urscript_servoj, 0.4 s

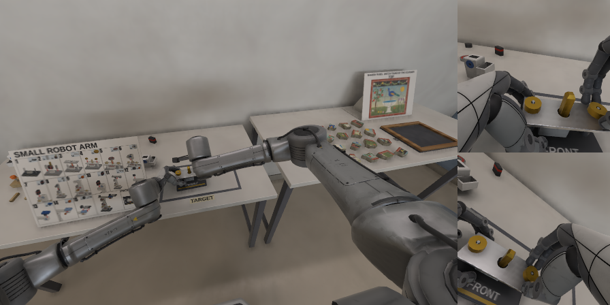R joints 72 29 -86 96 36 -75 94, 685 9 75, 0 -1 -100, 100 -2 0, 28, tips 15 28 134, 26 72 136, 7 73 135, -11 43 65. L joints 34 42 -61 101 1 -44 119, 681 100 30, 26 -62 -73, -94 -34 -5, 55, tips 13 -18 134, 25 -90 135, 7 -89 135, -11 -44 70. Torso joints 671. Base. Camera 136 -17 637, 74 -15 -66, -20 -98 0
servoj([1.2553, 0.5146, -1.5058, 1.6817, 0.6262, -1.3031, 1.6483]) # right
rq_move(187) # right
set_thumb([0.015, 0.028, 0.134]) # right
set_index([0.026, 0.072, 0.136]) # right
set_middle([0.007, 0.073, 0.135]) # right
set_ring([-0.011, 0.043, 0.065]) # right
servoj([0.5927, 0.7352, -1.0662, 1.7635, 0.0161, -0.7644, 2.0710]) # left
rq_move(120) # left
set_thumb([0.013, -0.018, 0.134]) # left
set_index([0.025, -0.090, 0.135]) # left
set_middle([0.007, -0.089, 0.135]) # left
set_ring([-0.011, -0.044, 0.070]) # left
set_torso([0.671])
set_base([0.000, 0.000, 0.0000])

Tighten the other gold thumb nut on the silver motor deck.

servoj([1.3510, 0.6599, -1.6310, 1.6603, 0.9410, -0.6354, 0.8066]) # right
rq_move(242) # right
set_thumb([0.016, 0.034, 0.134]) # right
set_index([0.026, 0.065, 0.136]) # right
set_middle([0.007, 0.068, 0.135]) # right
set_ring([-0.011, 0.043, 0.071]) # right
servoj([0.5849, 0.7251, -1.0690, 1.7454, -0.0003, -0.7577, 2.0696]) # left
rq_move(103) # left
set_thumb([0.012, -0.012, 0.134]) # left
set_middle([0.007, -0.091, 0.135]) # left
set_ring([-0.011, -0.044, 0.069]) # left
